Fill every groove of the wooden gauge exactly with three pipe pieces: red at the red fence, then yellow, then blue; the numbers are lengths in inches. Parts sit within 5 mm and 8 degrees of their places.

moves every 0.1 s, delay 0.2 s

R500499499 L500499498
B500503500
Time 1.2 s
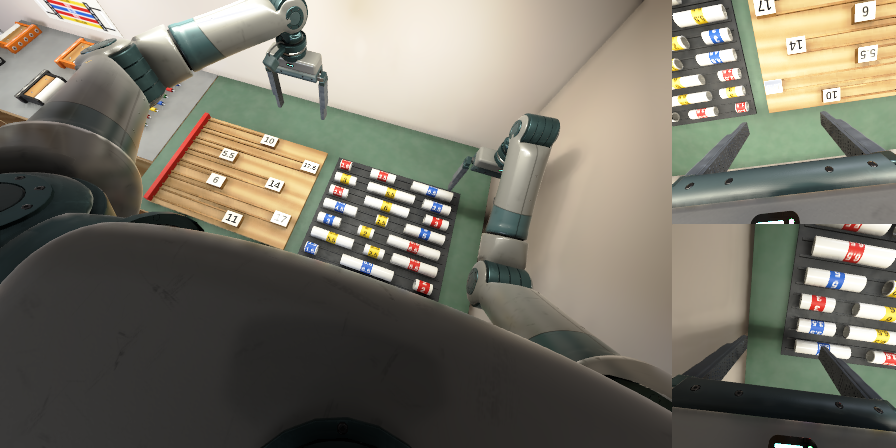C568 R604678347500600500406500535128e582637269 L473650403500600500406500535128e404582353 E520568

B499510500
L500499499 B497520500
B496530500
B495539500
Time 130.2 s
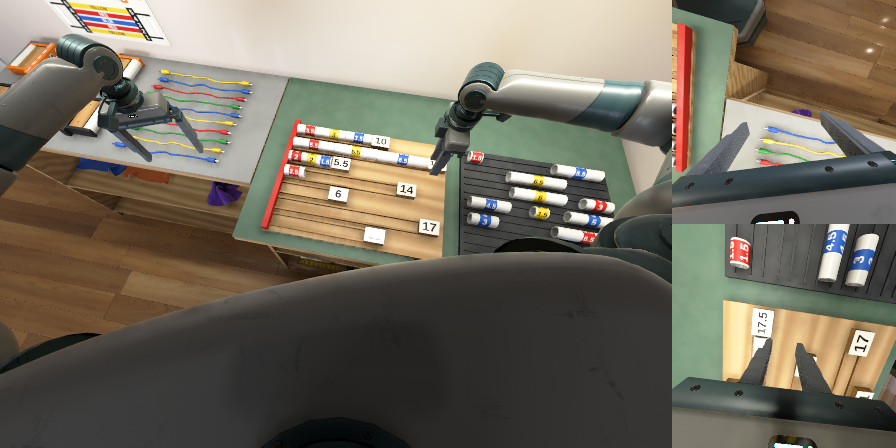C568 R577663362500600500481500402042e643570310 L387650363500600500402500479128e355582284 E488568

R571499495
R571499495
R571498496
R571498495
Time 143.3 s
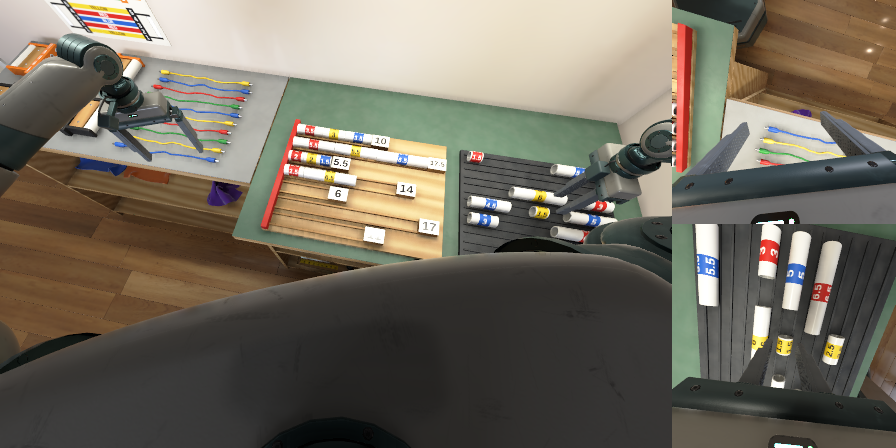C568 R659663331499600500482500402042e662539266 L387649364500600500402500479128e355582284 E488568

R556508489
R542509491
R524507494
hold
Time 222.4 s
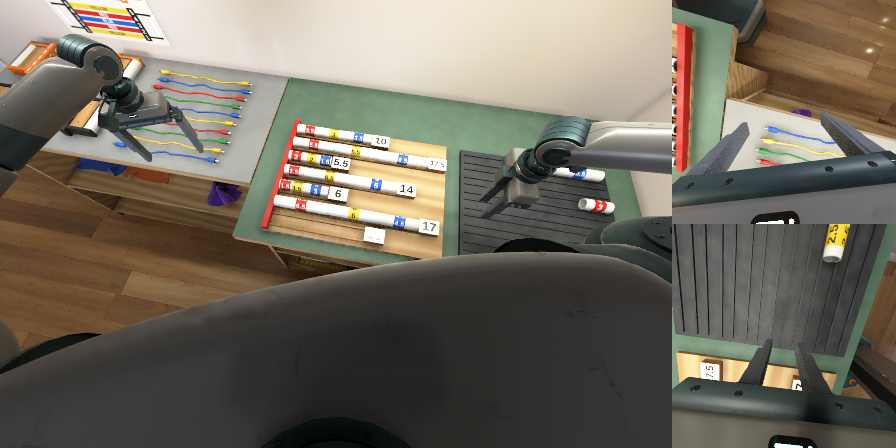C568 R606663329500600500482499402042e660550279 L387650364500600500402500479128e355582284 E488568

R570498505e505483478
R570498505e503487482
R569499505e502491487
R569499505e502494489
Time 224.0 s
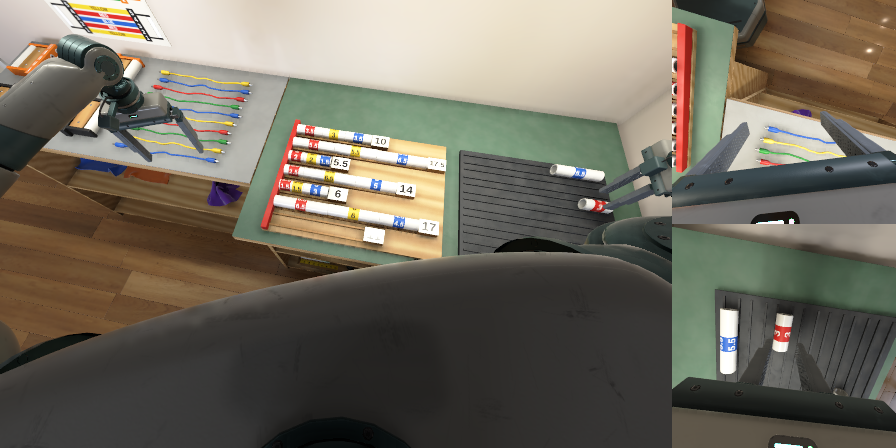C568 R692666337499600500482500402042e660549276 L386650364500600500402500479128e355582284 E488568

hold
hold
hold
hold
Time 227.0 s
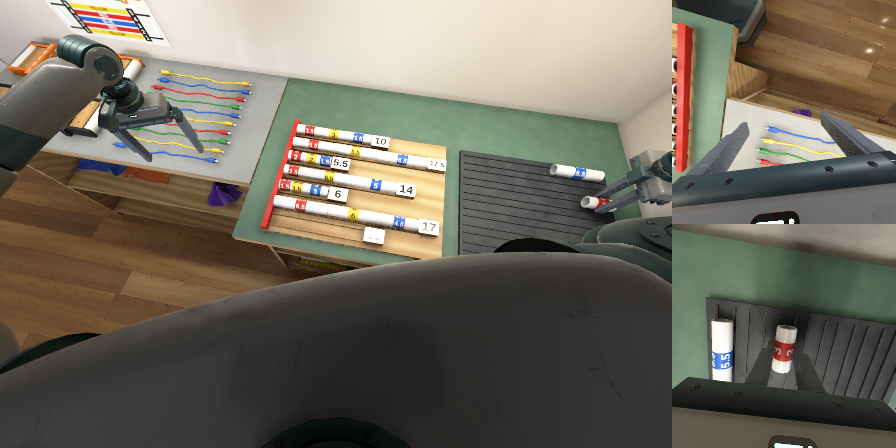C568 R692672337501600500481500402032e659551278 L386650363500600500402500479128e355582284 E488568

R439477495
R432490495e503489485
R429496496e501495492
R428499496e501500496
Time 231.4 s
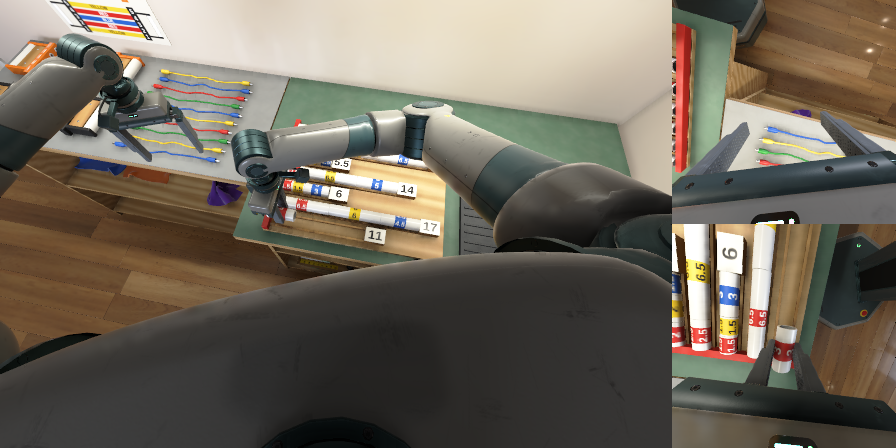C568 R461667325500600500481500402032e544603342 L387650363500600500402500479128e356582284 E488568

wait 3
R502499500
R503499500
hold
hold
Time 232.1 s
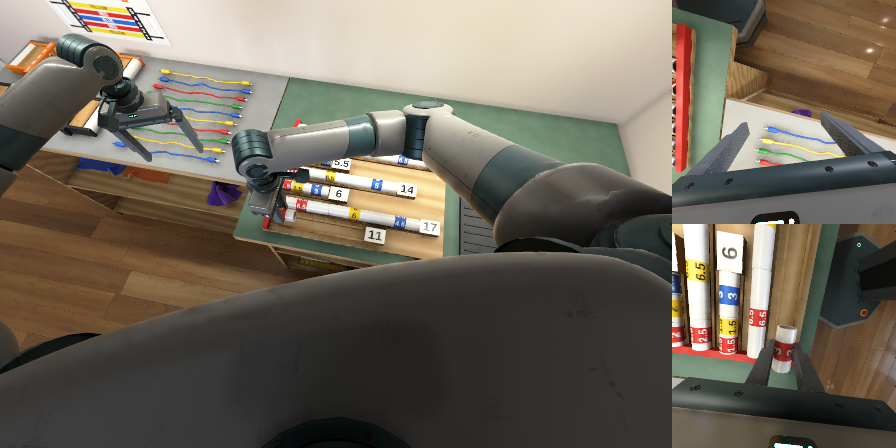C568 R461667325500600500481500402032e544603342 L387650363500600500402500479128e356582284 E488568

hold
R500507500
R499515501
R499521500
R500522500
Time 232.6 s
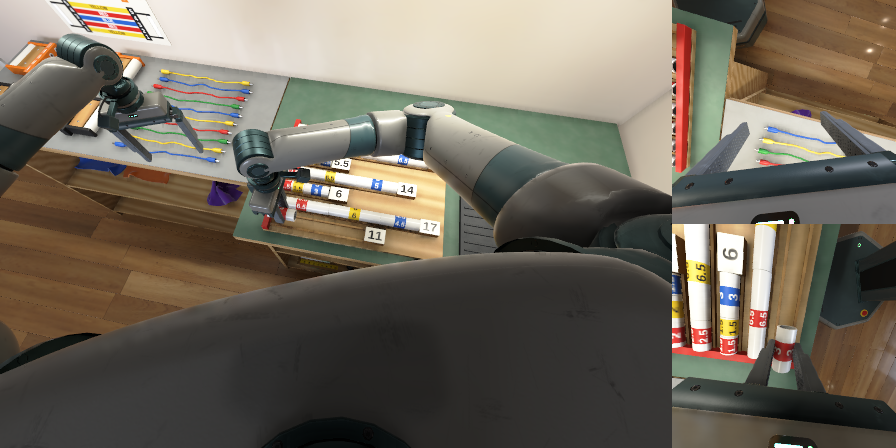C568 R461668326500600500481500402032e544604341 L387650363500600500402500479128e356582284 E488568

R500519500
R499515500
R499510500
R500506499500500500510
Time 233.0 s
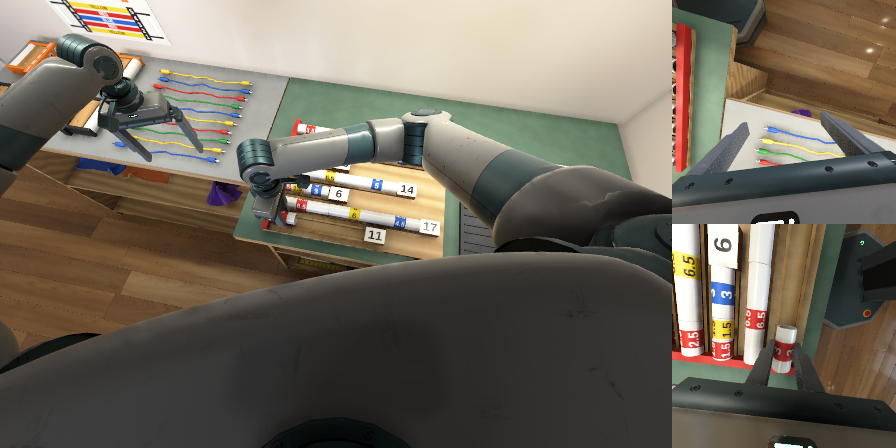C568 R460675326500600500481500402032e544607339 L387650363500600500402500479128e356582284 E488568

hold
hold
hold
hold
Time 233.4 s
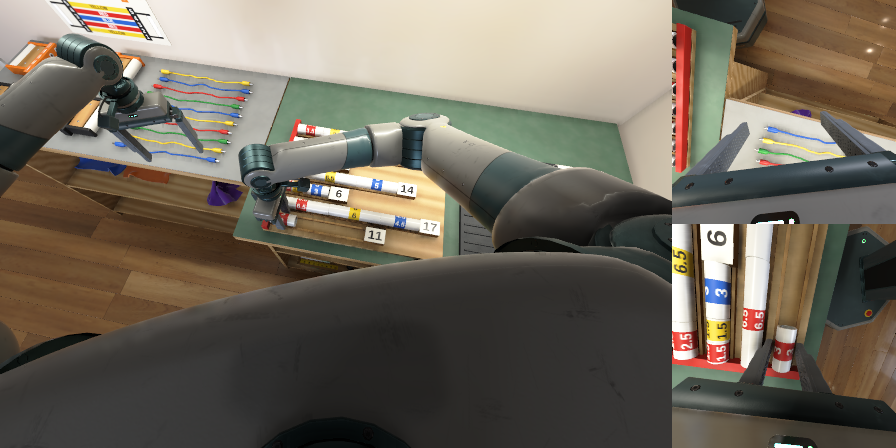C568 R460678326501600500481500402042e544608339 L387650363500600500402500479128e356582284 E488568

hold
R501487500
R503475500
R515462499
R531459496
R550467495500499500500e544485513
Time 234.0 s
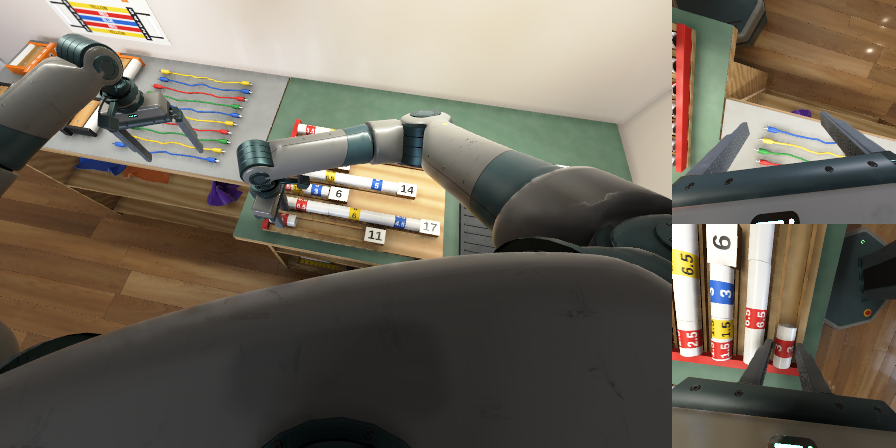C568 R461672326500600500481500402042e545606341 L387650363500600500402500479128e356582284 E488568

R562479495500498500500
R570490494
R572496493
R572499492
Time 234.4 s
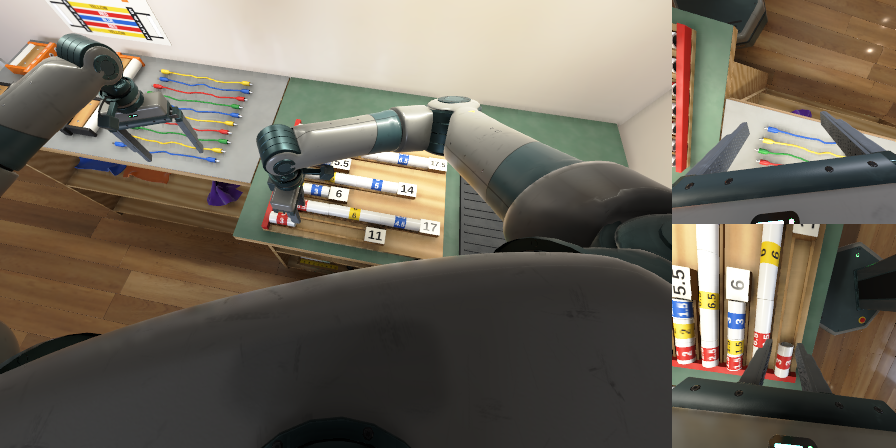C568 R479663325500600501482501402042e561602344 L387650363500600500402500479128e356582284 E488568

R572500492
R572500493
R572500493
R572500493
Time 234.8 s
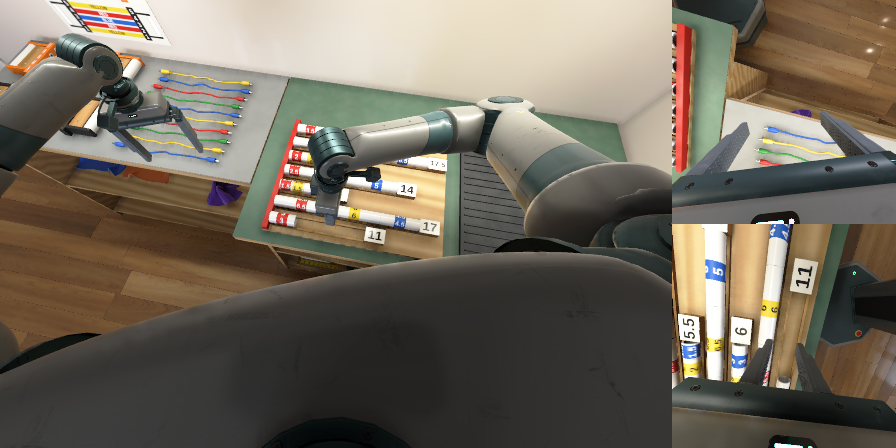C568 R502663323500600501482501402042e585600341 L387650363500600500402500479128e356582284 E488568

R572500492
R571499492
R571499492
R571499491e570467461
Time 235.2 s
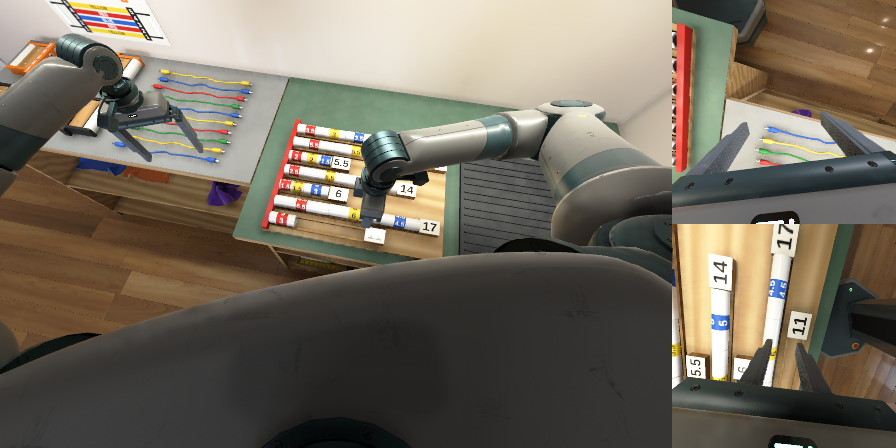C568 R525663321500600501482501402042e609594332 L387650363500600500402500479128e355582284 E488568

R571499491
R571499491
R571499491
R571499491
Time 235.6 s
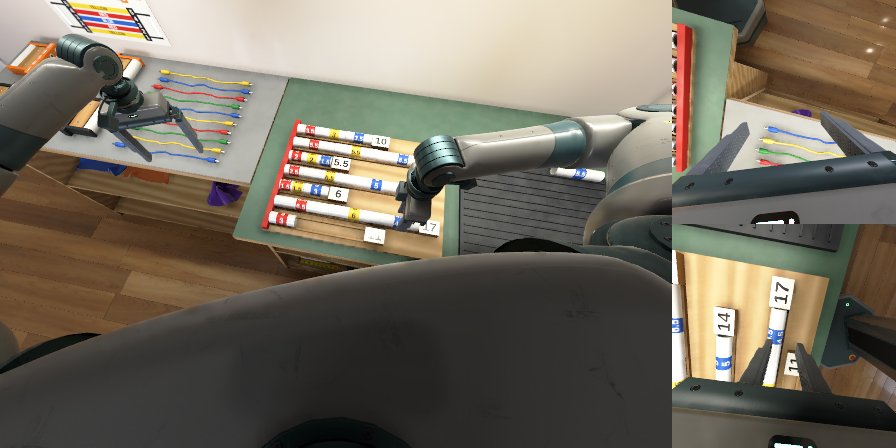C568 R549663318500600500482500402042e632583318 L387650363500600500402500479128e355582284 E488568

R570499490
R570499489
R570499489
R570499489
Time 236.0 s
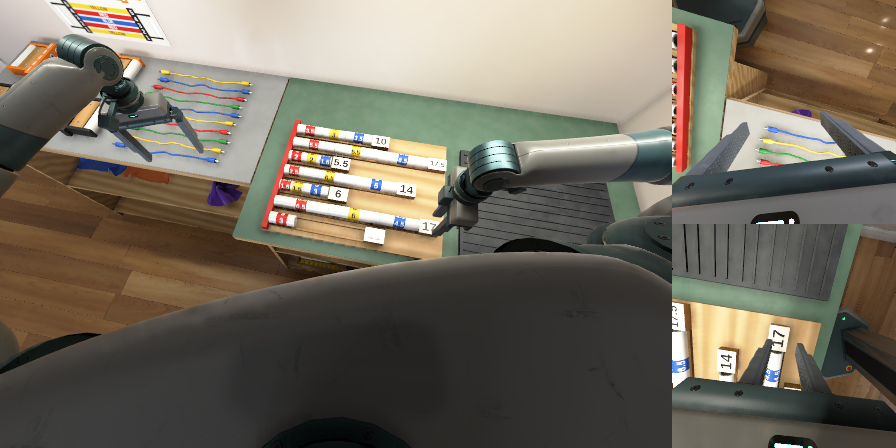C568 R572663315500600500482500402042e650568298 L387650363500600500402500479128e355582284 E488568

R570499489
R570499489
R571499489
R570499489500500500500e509459454
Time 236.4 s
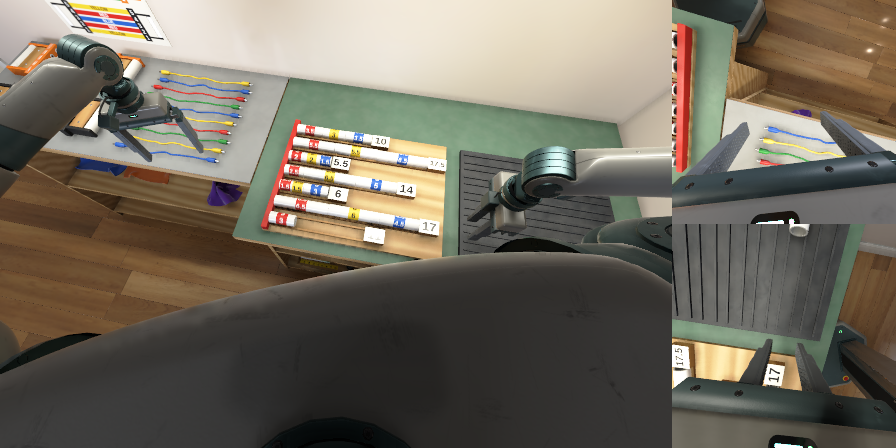C568 R595663312500600500482500402042e660551279 L387650364500600500402500479128e355582284 E488568

R570499488e505464458
R569499488
R569499488
R569503488
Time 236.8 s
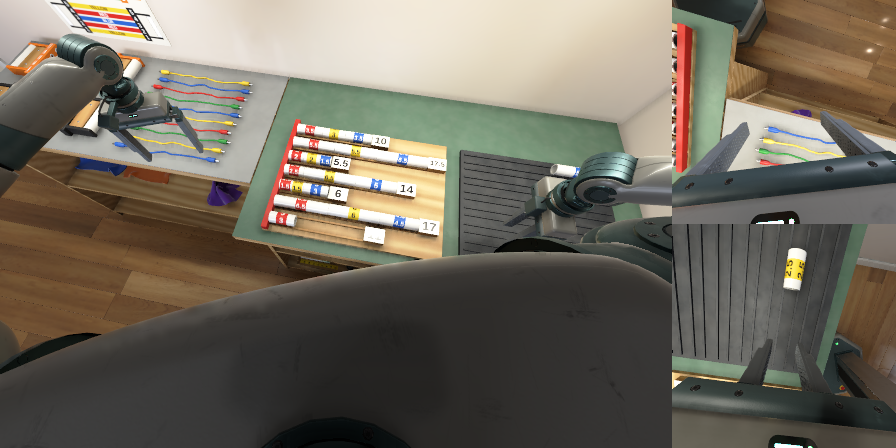C568 R618663309500600500483500402042e662537264 L387650364500600500402500479128e355582284 E488568

R566506489
R554509491e499492492
R540509493
R523506495
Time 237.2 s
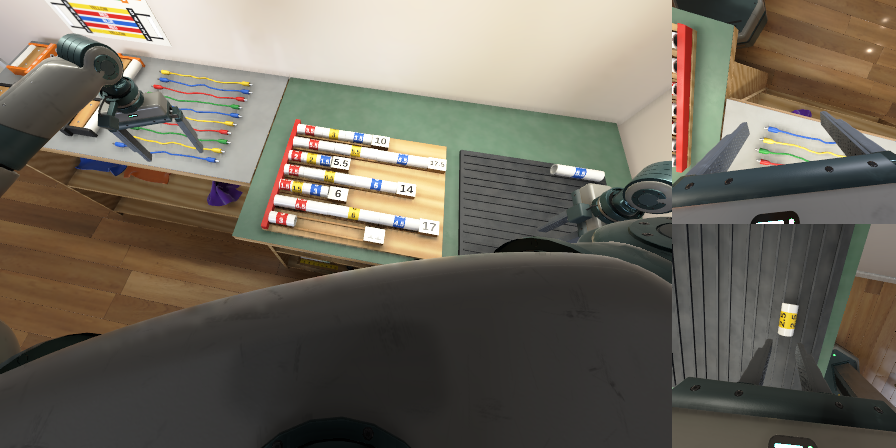C568 R640665305499600500482500402042e662530258 L387650364500600500402500479128e355582285 E488568

R511502497
hold
hold
hold
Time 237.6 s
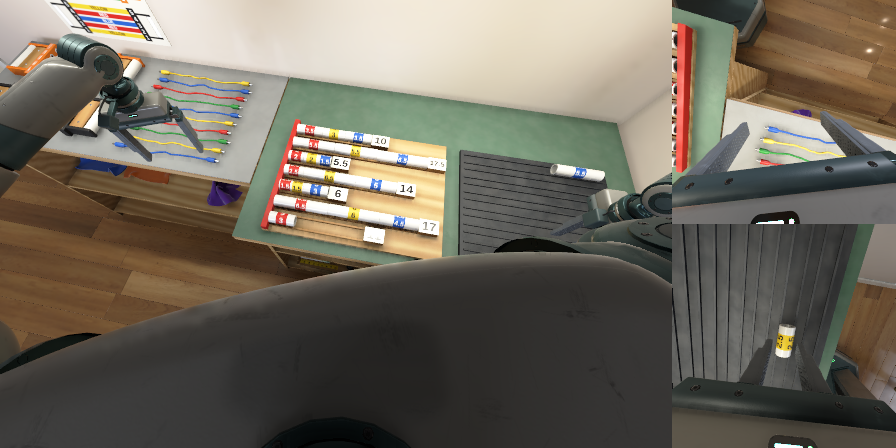C568 R646667304500600500482500402042e662530257 L387650364500600500402500479128e355582285 E488568

hold
hold
R498499499
R497499499
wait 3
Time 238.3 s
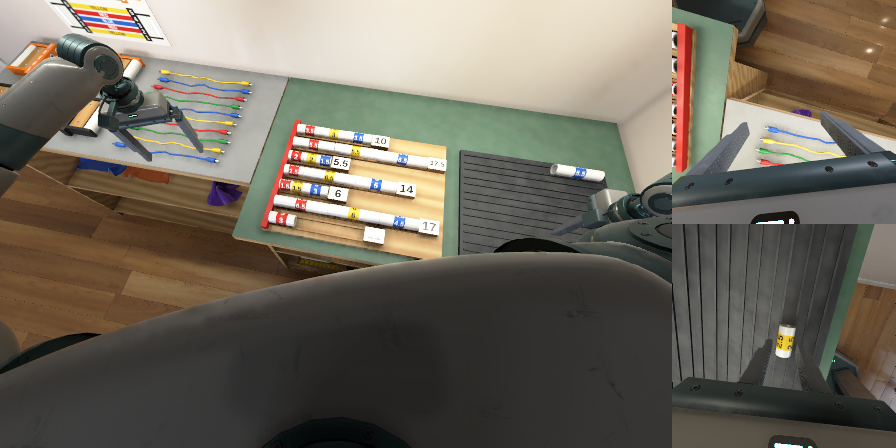C568 R646667304500600500482500402042e662530258 L387650364500600500402500479128e355582285 E488568

R500508498
R500518497500501500500
R500525497
R500526497
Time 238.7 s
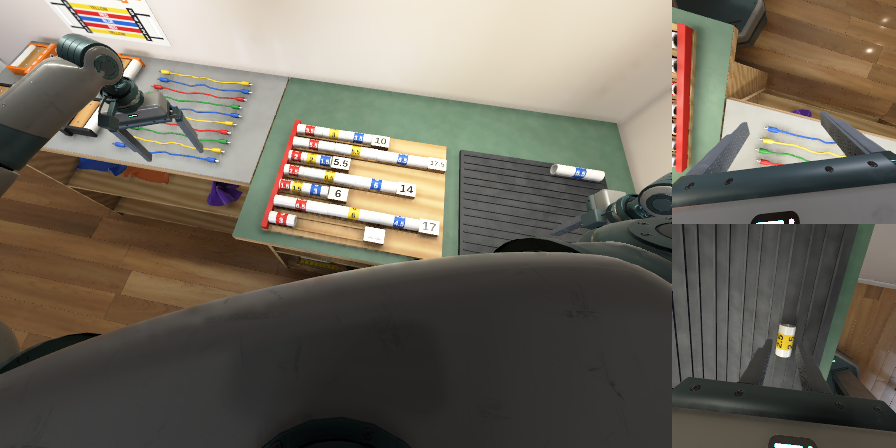C568 R646669304500600500482500402042e662531259 L387650364500600500402500479128e355582285 E488568

R500521498
R499515498
hold
R499503499
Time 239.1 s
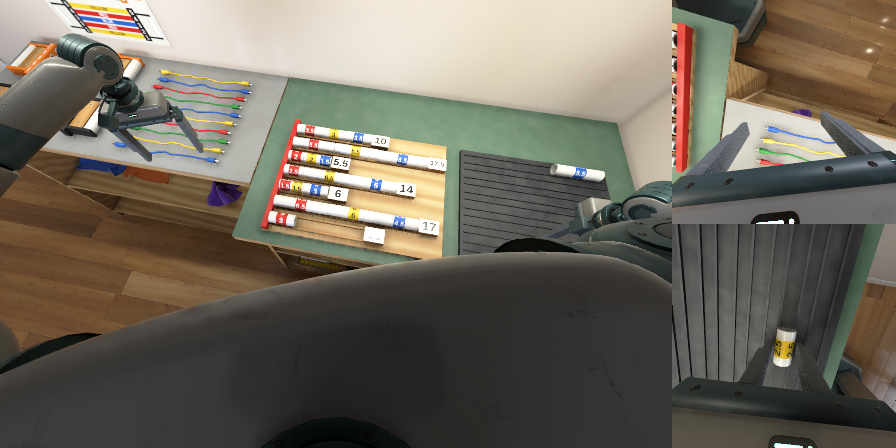C568 R646677304500600500482500402042e662536263 L387650364500600500402500479128e355582284 E488568

hold
R500499499500500500480
hold
hold
